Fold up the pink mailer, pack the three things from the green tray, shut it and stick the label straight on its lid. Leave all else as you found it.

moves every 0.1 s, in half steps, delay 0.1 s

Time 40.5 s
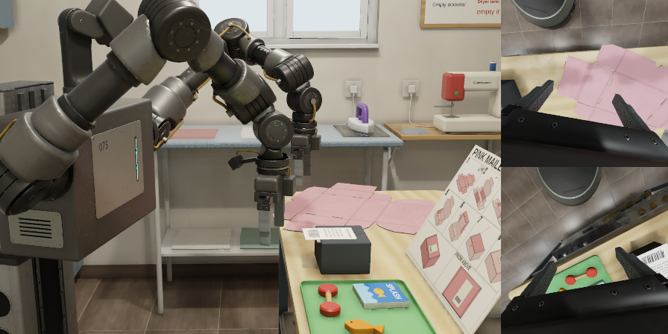C513 R511606549500600500527500596110e469500511 L536605654500600500527500596110e489513689

hold
R500496500 L500496500
R500488500e500488500 L500486500e500488500
R500474500e500474500 L500474500e500474500
R499460498e500460500 L499460498e500460500
R497448499e497452499 L497450499e497452499
R497444499e496448500 L497444499e497448499
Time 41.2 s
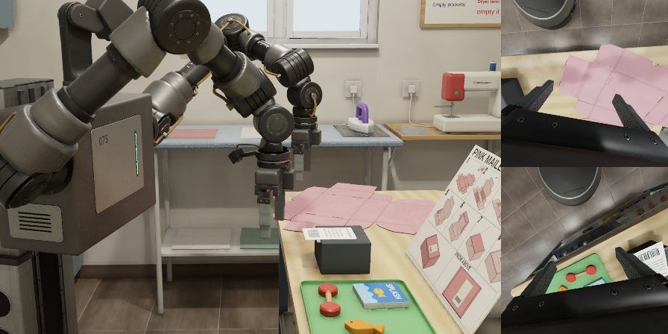C513 R512601549500600500527500596110e469496511 L536600654500600500527500596110e489509689

R500444500e497448499 L500444500e497448499
R500450500e500452500 L500450500e500452500
R500454500e500454500 L500454500e500454500
R500454500e500454500 L500454500e500454500
R500454500e500454500 L500452500e500454500
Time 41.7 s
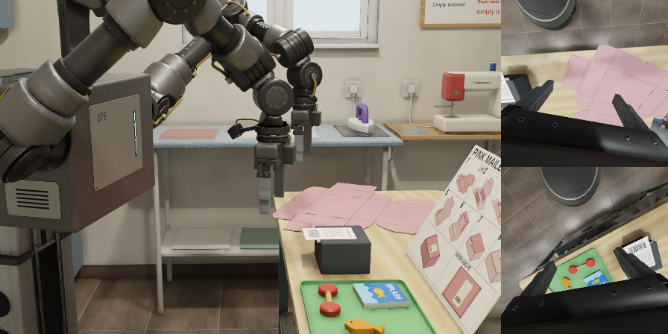C513 R511589549500600500527500596110e468484511 L536587654500600500527500596110e488496689

R500452500e500454500 L500452500e500454500
R500456500e500454500 L499456498e500456500
R500458500e500456500 L499458498e500456500
R500458500e500456500 L500458500e500456500
R499456498e500456500 L500456500e500456500
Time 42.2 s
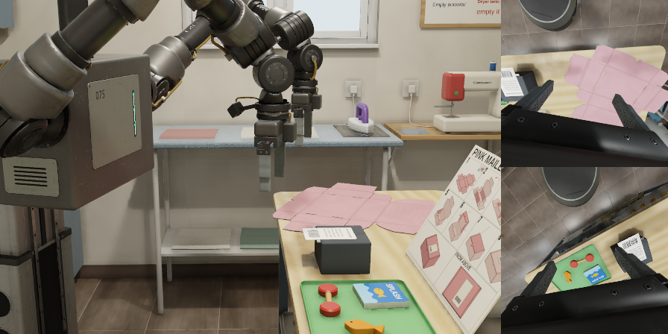C513 R511578549500600500527500596110e468473511 L536577654500600500527500596110e488486689

R499454498e500454500 L500454500e500456500
R499456498e500454500 L499454498e500456500
R500458500e503456501 L500458500e503456501
R500468500e507462501 L498468501e505462502
R500480500e506476499 L500482500e503474503
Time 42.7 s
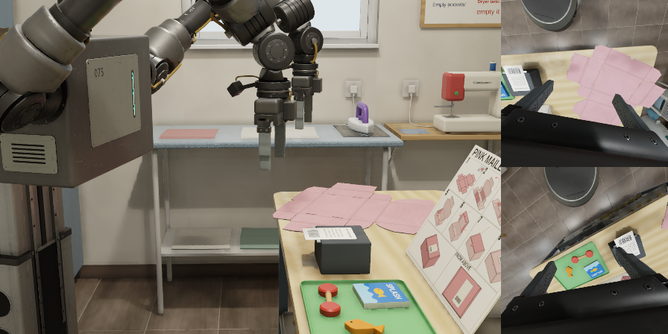C513 R511567548500600500527500596110e468462511 L536566654500600500527500596110e489475689

L500494500
hold
hold
hold
hold
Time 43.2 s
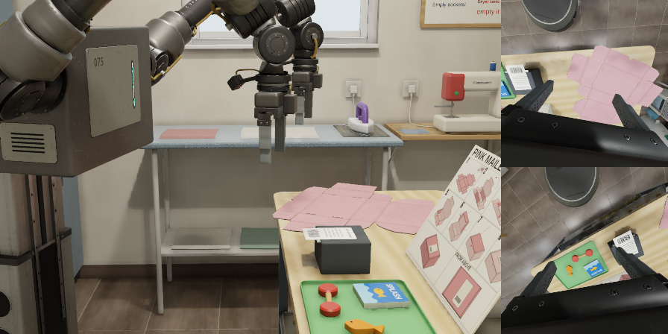C513 R512565548500600500527500596110e469460511 L536564654500600500527500596110e489472689

hold
B500500503
B500500509
B500500517
B500500525
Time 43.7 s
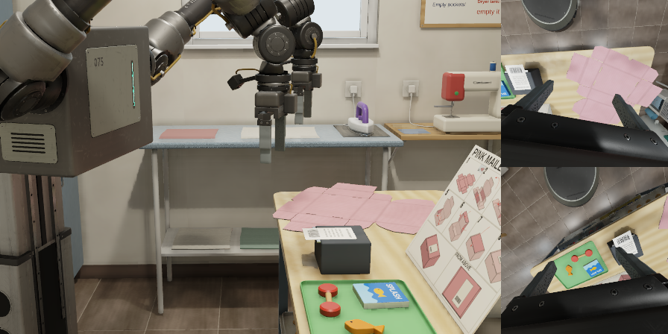C513 R512565549500600500527500596110e470459512 L535564655500600500527500596110e488472690

L497500503 B500500531
R499500503 B500500538
R499500503 B500500544
B500500550
L498498501 B500500555
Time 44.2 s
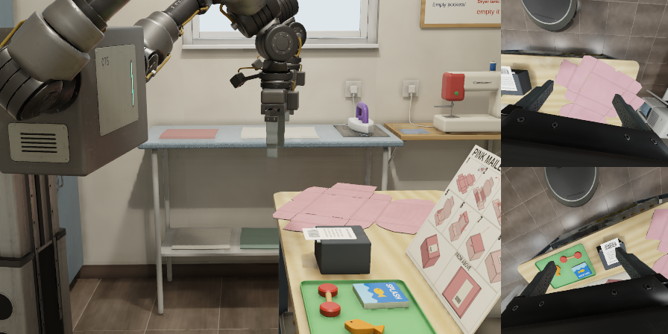C513 R514565561500600500517500599110e476460520 L526564668500600500517500599110e474472700

B500500561
R499498503 B500500567
L498500501 B500500571
L498500501 B500500575
B500500578
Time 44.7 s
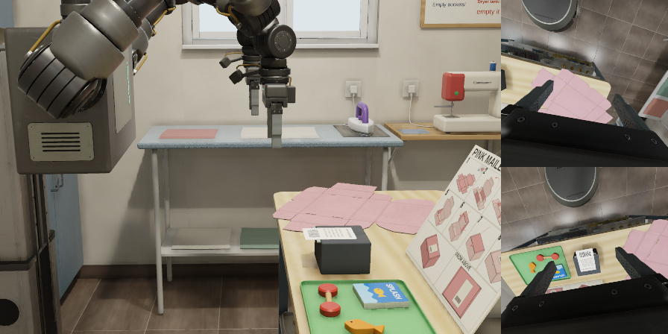C513 R513565588500600500493500600110e486460539 L500564696500600500493500600110e444472713

B500500583
B500500585
B500500587
B500500590
L497498499 B500500590
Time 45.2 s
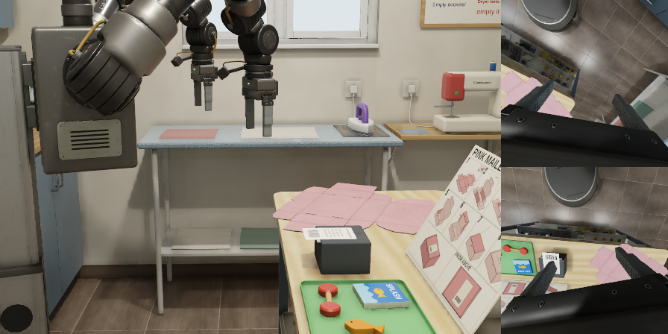C513 R504565621500600500464500593110e492460565 L460564719500600500464500593110e401472720

B500500591
B500500591
B500500590
B500500589
B500500587
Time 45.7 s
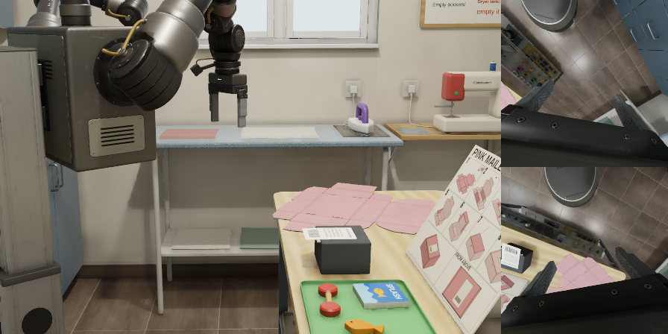C513 R483565651500600500437500577110e490460595 L410564731500600500437500577110e355472712

B500500585
B500500582
B500500579
L502500499 B500500575
B500500571
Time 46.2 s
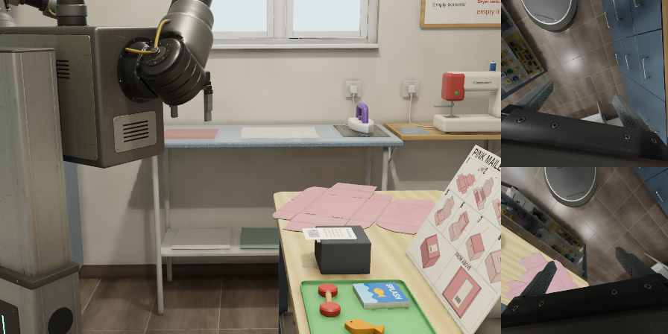C513 R457565672500600500417500555110e480460620 L364564727500600500417500555110e316472693

B500500566
B500500559
B500500554
B500500548
R504500498 B500500543
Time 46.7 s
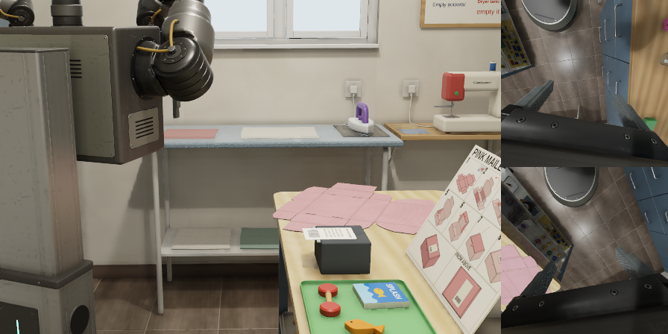C513 R433565682500600500406500535110e467460637 L330564715500600500406500535110e291472671

L503498501 B500500536
B500500529
B500500522
B500500515
R504500500 L504500500
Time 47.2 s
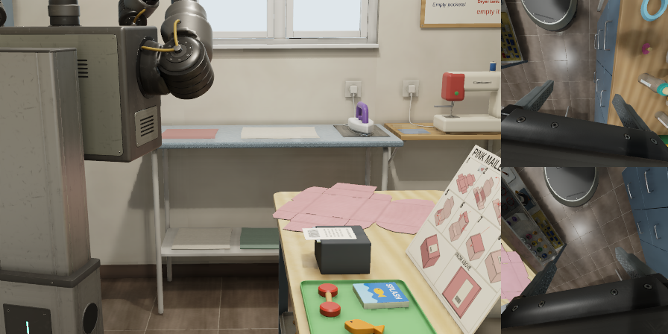C513 R419565685500600500403500523110e459460645 L313564705500600500403500523110e280472657

B502500502
B509500500
B519500500
B529500500
R501504508 B537500500
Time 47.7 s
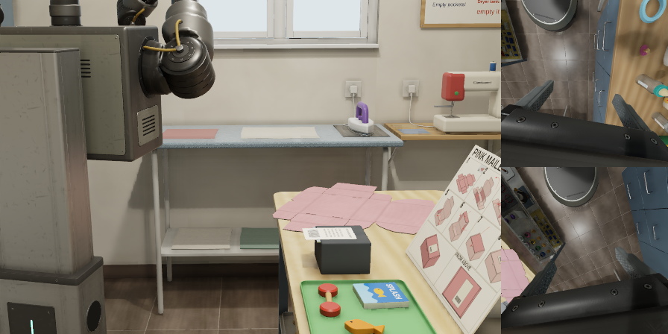C513 R419564688500600500402500522110e459459649 L312563707500600500402500522110e280472659

B546500500
B553500500
L501500502 B560500500
B564500500
B570500500
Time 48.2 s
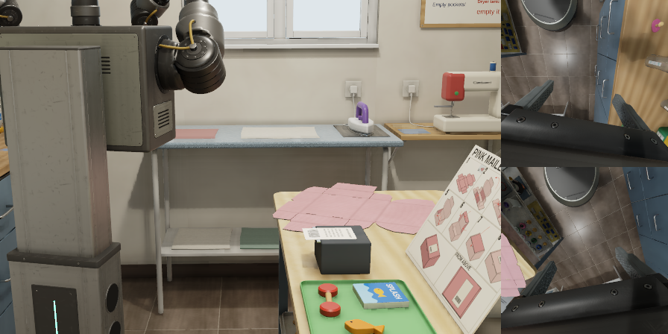C513 R424565712500600500402500522110e464459672 L318564731500600500402500522110e285472682

B572500500
B574500500
B575500500
B574500501
B572500501
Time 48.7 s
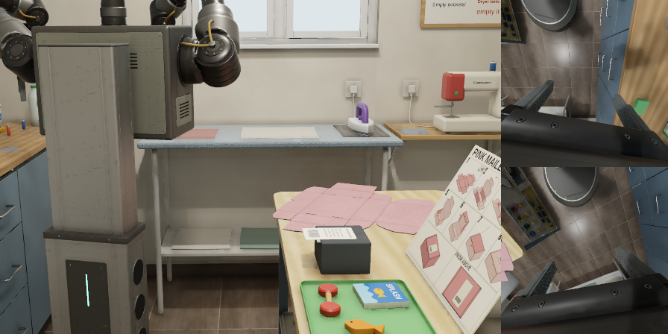C513 R432565748500600500402500522110e472459708 L326564767500600500402500522110e293472718

B568500500
B564500500
B558500500
B550500500
B543500500
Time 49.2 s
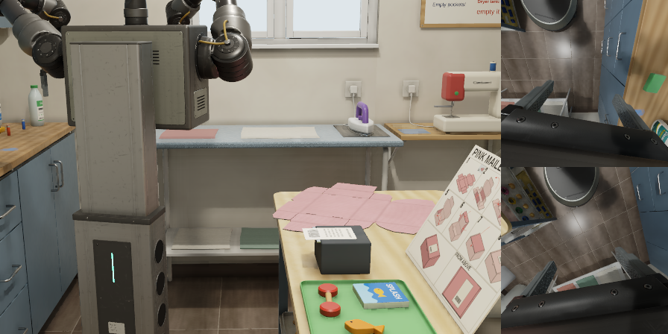C513 R440565782500600500402500522110e479459741 L333564800500600500402500522110e301472751

B534500501
B525500501
B516500500
hold
B501500495
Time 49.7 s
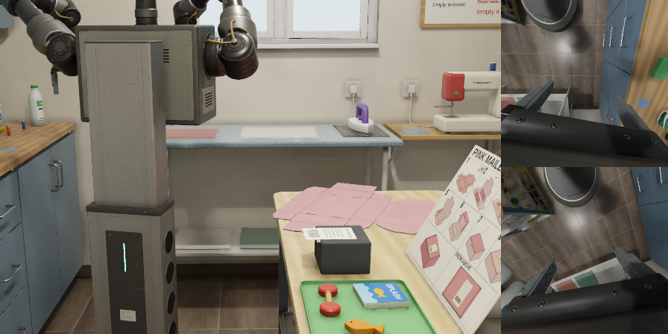C513 R443565797500600500402500522110e483459757 L336564816500600500402500522110e304472767

B499500488
B500500479
L505500502 B500500471
B500500463
B500500455
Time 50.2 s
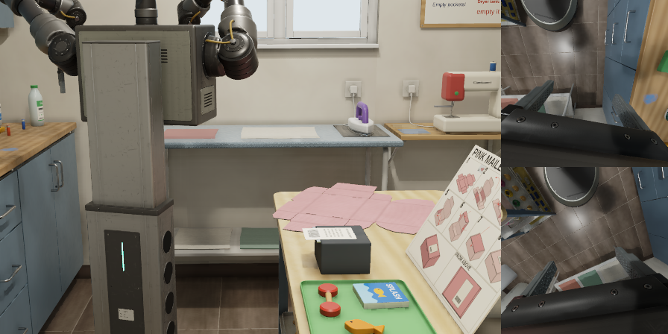C513 R449565796500600500404500527110e487459754 L343564820500600500404500527110e308472773

L502498499 B500500448
R503498497 B500500441
B500500435
B500500429
L504500500 B500500425
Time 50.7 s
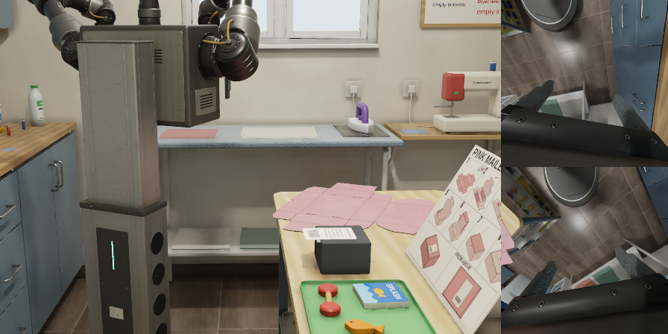C513 R470565790500600500410500545110e499459741 L371564833500600500410500545110e328472794

B500500420
B500500417
B500500414
L502498499 B500500413
R501500497 B500500412
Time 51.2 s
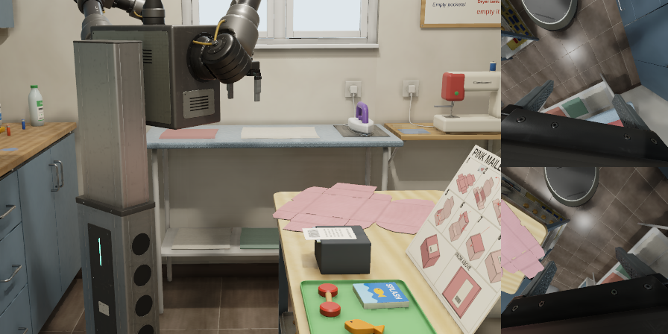C513 R498565773500600500427500568110e512459718 L415564843500600500427500568110e363472817

B500500411
B500500411
B500500414
B500500415
B500500419
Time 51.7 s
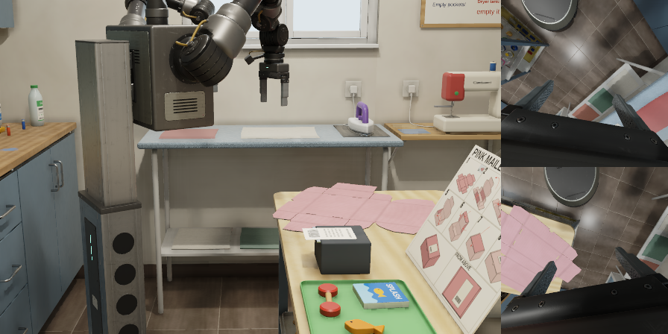C513 R521565746500600500451500587110e518459690 L465564838500600500451500587110e407472830

B500500422
B500500427
L497500499 B500500432
B500500438
L496500502 B500500444
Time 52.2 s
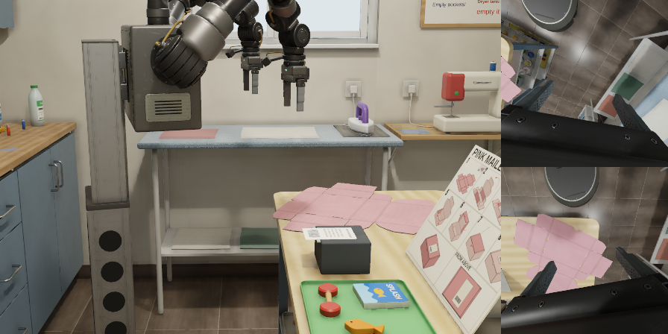C513 R534565718500600500476500597110e516459665 L504564822500600500476500597110e446471829

B500500451
B500500459
R499500503 B500500467
L498500501 B500500475
B500500483
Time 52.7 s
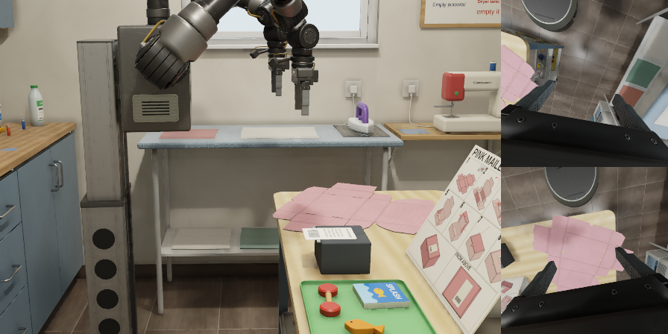C513 R538565699500600500493500600110e512459650 L526564807500600500493500600110e469472824

R499498503 L496500502 B500500491
hold
hold
R498500501
L500498500
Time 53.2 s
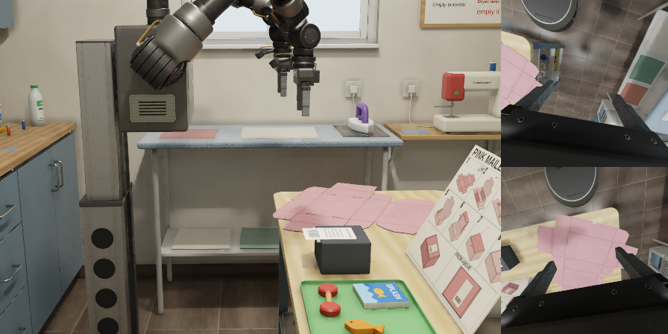C513 R539565696500600500496500600110e510459647 L529564804500600500496500600110e474472823

hold
hold
hold
R500518480500536500480
R501536462500572500500e545534454
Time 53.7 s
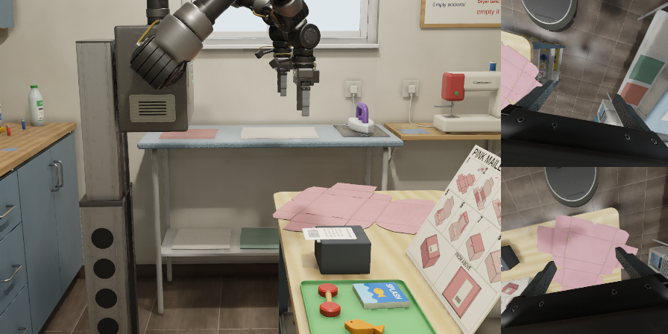C513 R539565696500600500496500600110e510459648 L529564804500600500496500600110e473472823

R503550446500598500500
R507550445500598500500
R507550445500598500500
R502548449500598500500
R500548450500598500500
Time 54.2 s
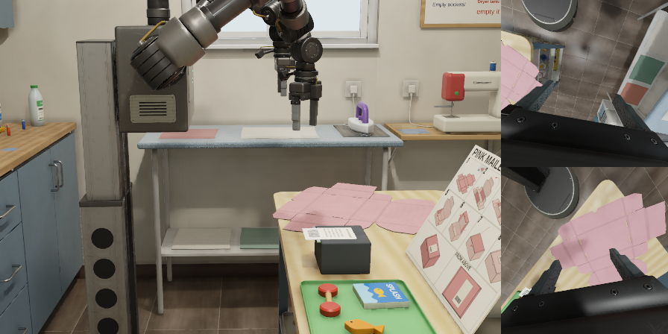C513 R540575685500600500562500579090e521468636 L529563804500600500496500600110e473472823

R502548449500598500500e529536457
R503550446500598500500
R503550446500598500500
R501548447500598500500
R504548448500598500500
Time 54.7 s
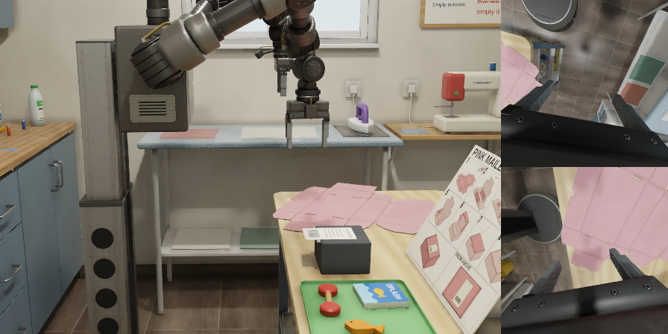C513 R540587673500600500600500509090e529478625 L529564804500600500496500600110e473472823

R504548448498598501500
R504550448498598501500e517544460
R501550447500600500500e518556446
R501550447499600498500e518564440
R501548447500598500500
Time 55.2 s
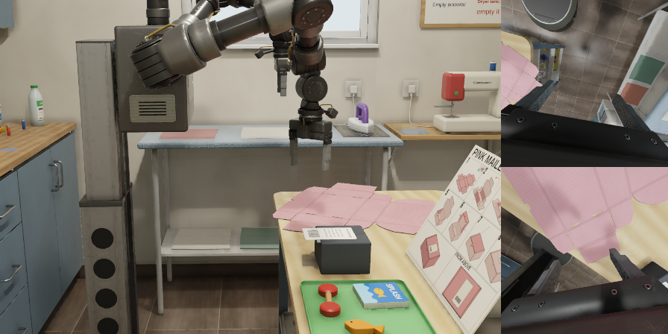C513 R541599661500600500574500433090e534490613 L529564804500600500496500600110e473472823

R504548448500598500500
R505546450500598500500
R502544455499598498500
R503538462500598500500e499534463
R502530469500592500500e499530472
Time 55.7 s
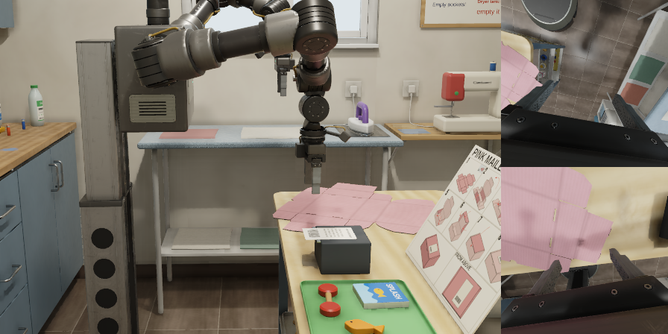C513 R542610649500600500502500400090e536504600 L529564804500600500496500600110e473472823

R502518480500562500500
R499506492500528500500
hold
hold
hold
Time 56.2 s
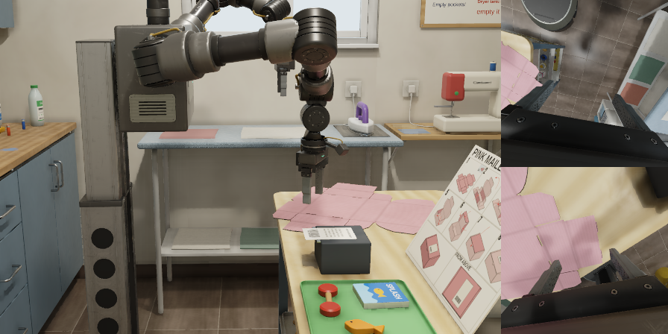C513 R542614644500600501459501409090e536508596 L529564804500600500496500600110e473472823

hold
L500498504499498498500
L498498512499496498500
L499496522498494494500
L497496534497492493500
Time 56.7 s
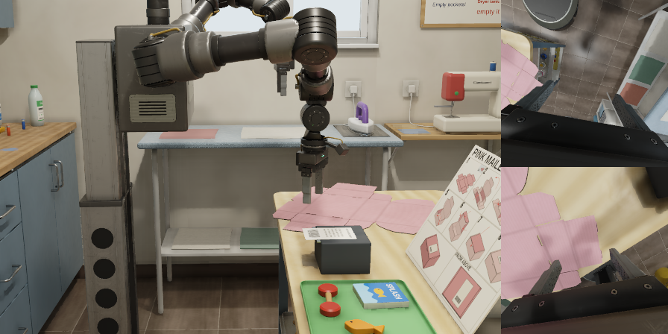C513 R542614644500600501459500409090e536508596 L529563805501600500494501600110e472472824

L497496543496490491500
L494498551496486491500e457516525
L492502556495484489500e449522529
L489506561494484487500e443532535
L488512564491482484500e439546540
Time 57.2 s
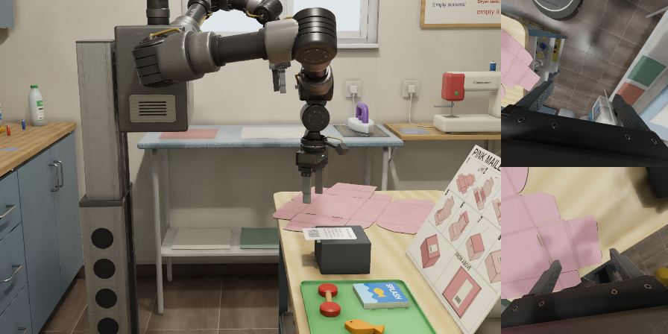C513 R542614645500600501459500409090e536508596 L528563817509599496484505599110e463476829

L485520565489482485500e437556540
L485532565487480486500e439568540
R500500500 L484542559487482486500e442576538
L488554549485482487500
L493568538484486487500
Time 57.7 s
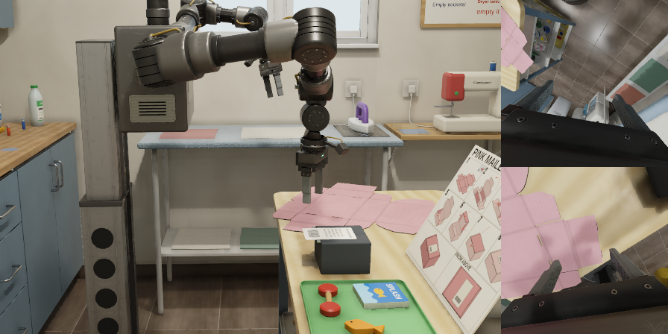C513 R542614645500600500459500409090e536508596 L524570832523597488471518594110e449490839

L501580523482488488500
L512590508482492488500e484622522
L525596487480496489500e500628515
L541600463481500491500e519630505
L555600441481506491500e541628495
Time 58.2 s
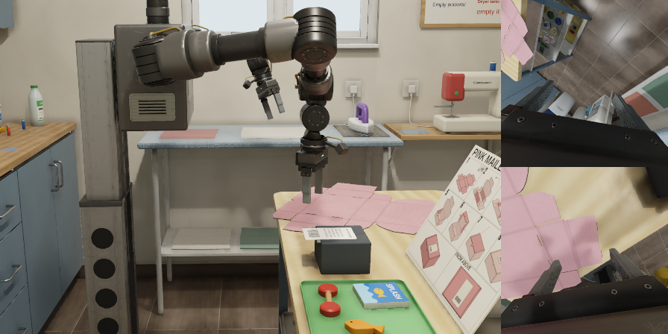C513 R542614645500600500459500409090e536508596 L527590835533591475467536587110e443517845

L572592419483512492500e561618485
L583586399484518494500e580608474
L595574378488522492500e598596464
L604556363492528491500e611580454
L608540353498532490500e624560444
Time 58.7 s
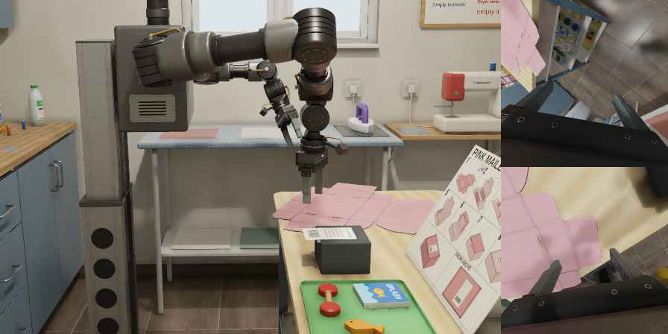C513 R542614645500600500459500409090e536508596 L546611812534585459481549585110e459545841

L611522345502536490500e634540433
L612504340508538488500e641520423
L610490337511540486500e644498414
L606480336514538487500e641484402
L597474342517536488500e636462395
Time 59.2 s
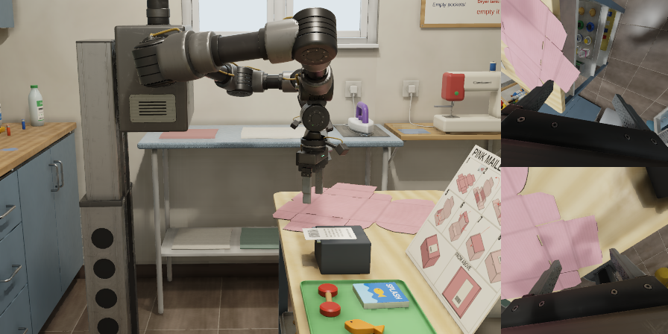C513 R542614645500600500459500409090e536508596 L572615774527584452513546588110e491554824

L582474353521534493500e623450388
L562480371524530496500e609438389
L538490396526526504500e590436391
L516500427526522509500e568434405
L501502458525516513500e553438416
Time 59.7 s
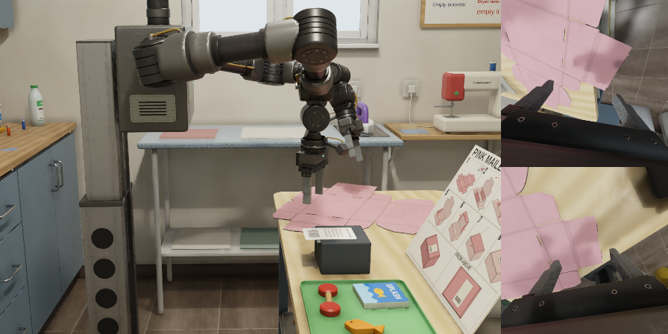C513 R542615644500600500459500409090e536508596 L588610743518591462537530588110e520542798

L493504483525512513500e541448428
L491500500525508513500e531450436
L491496510525506513500e522454440
L495490518524504511500e522456445
L497486519521502508500e515460454
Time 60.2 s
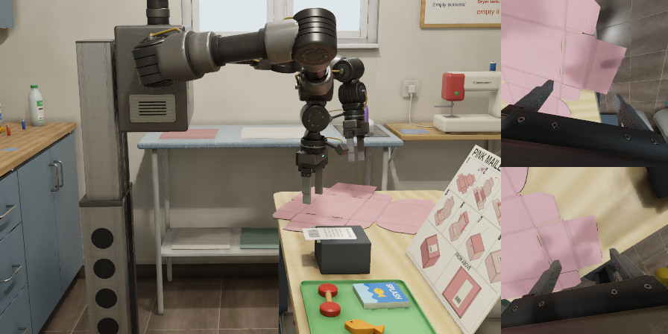C513 R542615645500600500459500409090e536508596 L587611740505598480542516589110e530529781

L501484522520500506500e512462458
L503482523518498505500e512468462
L505480522517498504500e510474467
L505480517513498501500e502478475
L504484514512498502500e506482480
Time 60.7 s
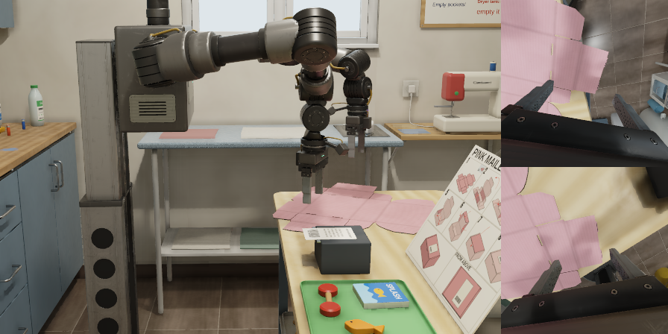C513 R542614645500600501459500409090e536508596 L588606745500600495542504591110e533521771

L502488510e502486484
L501492506504500500500
hold
hold
L500500500
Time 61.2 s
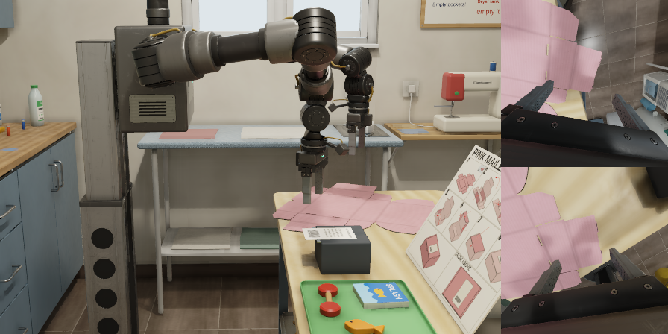C513 R542614645500600500459500409090e536508596 L588604747500600500541500591110e533518768

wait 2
R498536501e505544491 L497538499496500502480
R497570503502500499500e507578491 L497574499494500502500
R497586503504500498500e506586493 L496602500493500505500
R502570504e504560498 L499598498493500503500
R501552502503500497500 L497586497493500503500
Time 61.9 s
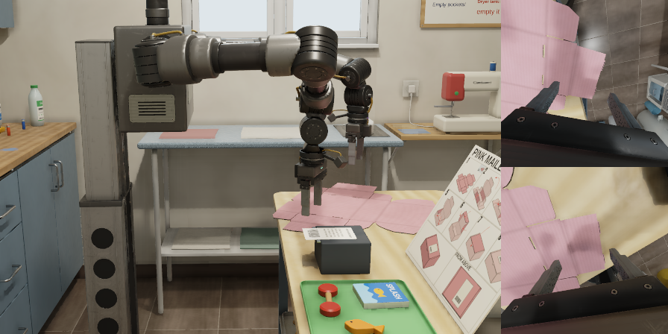C513 R541625645500600502459502409090e537519595 L588616747498600497541503591090e533526766

R496538502 L495572498
R496520502 L495554498496500500500
R500510500 L497540499
R502508499 L500528500498500501500
R500512500 L500520500
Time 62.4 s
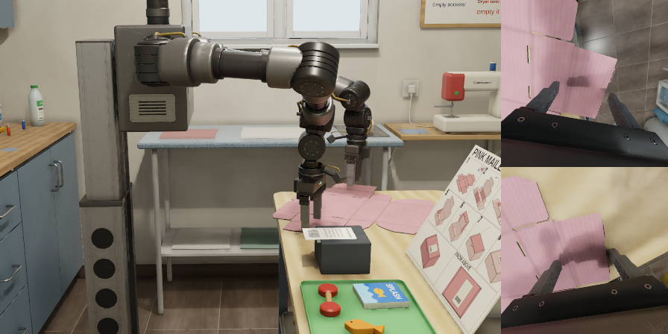C513 R541633645502600503459503409090e537526595 L587632747497600493541508591090e533538762

R498514501 L500512500
R500514500 L500506500
hold
R500506500
hold
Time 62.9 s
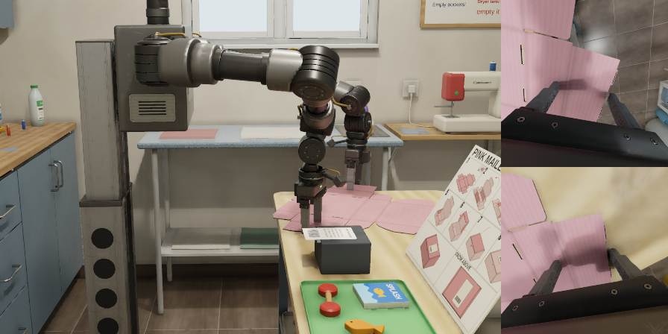C513 R542635645502600503459503409090e537528595 L587635747496600493541508591090e533540760

L502502499
hold
hold
hold
R502504504 L500502496
R502502510 L500504489
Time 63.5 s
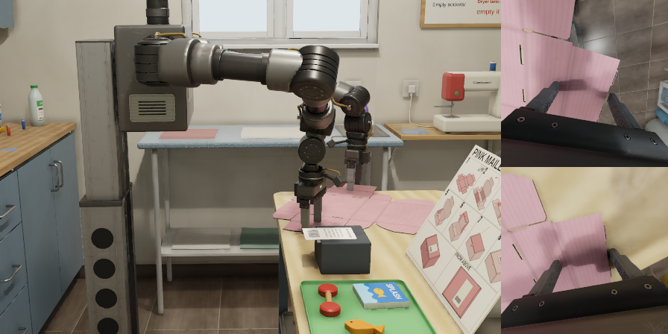C513 R542635645502600502459503409090e537528596 L587635747496600493541508591090e533541759

R505502515 L498504486
R506500515 L497500488
R505492511 L496492491
R505484511 L496484491
R505474511504500498500 L495476489
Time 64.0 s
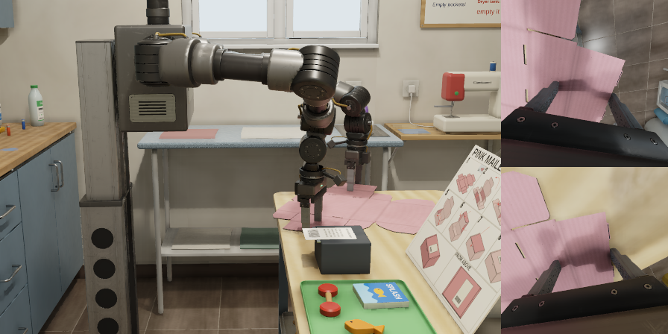C513 R542635647501600502459502409092e537528597 L587635745497600494541507591092e533541759

R506468513507500497500e499472494 L494470485
R507464517e499470492 L492466482e503484512
R511462519507500497500e499472492 L488468477e500474520
R522472510507492497500 L477478482496494502500
R532484499506484498500 L464490487496486502500
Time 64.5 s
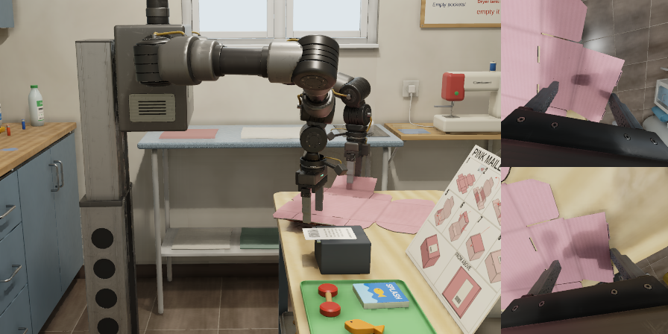C513 R543627648502600504460505409092e537522596 L586628744498600495540506591092e533536763

R540492491504478498500 L457498490494480502500
R543496492504478498500 L456498489494478502500
R543496492506478499500 L458498488494478502500
R543496492506478499500 L457498486494478502500
R543494494506478498500 L456500484494478502500
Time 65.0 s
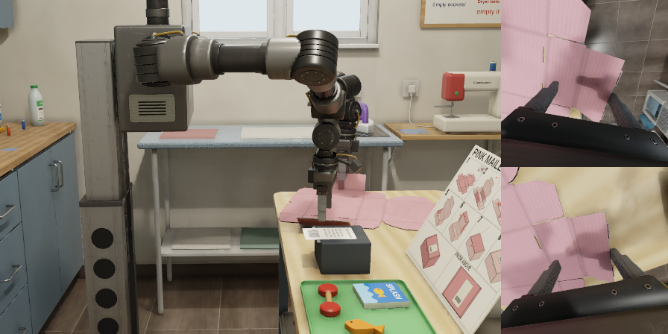C513 R551625645501600505475505403092e536520594 L577625744499600495524505597092e531533776

R542496497506478498500 L455500482494478502500
R541496500504476498500 L457502482494478502500
R539496500504476498500 L456500480494478502500
R540496502506476498500 L458500479494478502500
R537498504506478499500 L460500478494480502500e490504522
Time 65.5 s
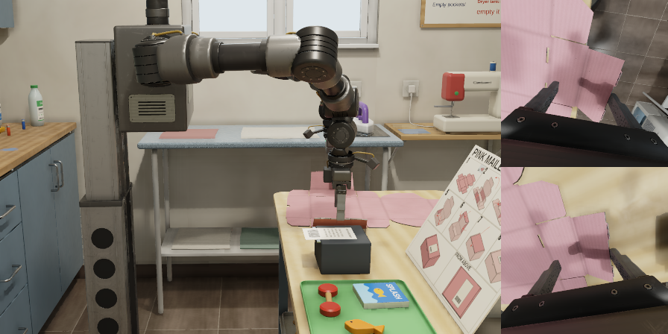C513 R560624642500600505494505400092e537518595 L567624741500600494506506600091e528534785

R527498506e501508502 L473500483494486502500
R511496506e499512498 L488498488
R500490511 L499492487
R499486513 L500486485
R500494500500498500500 L498494501
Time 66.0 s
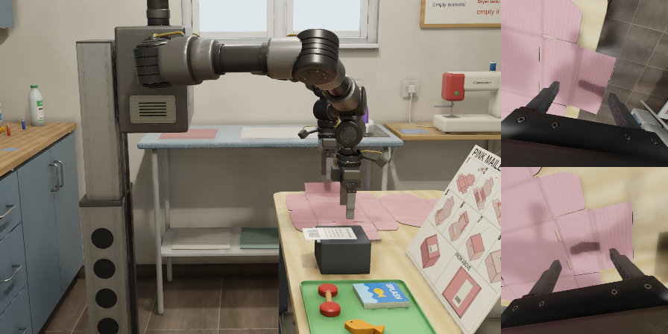C513 R564623644500600507502507400090e537519596 L563624738500600492498508600090e527535788

R500508476 L497508523
R500526459497500499500 L499526542
R506538454 L505536546
R533542462497500499500 L533538540
R567534473498500501500 L567530528502500499500
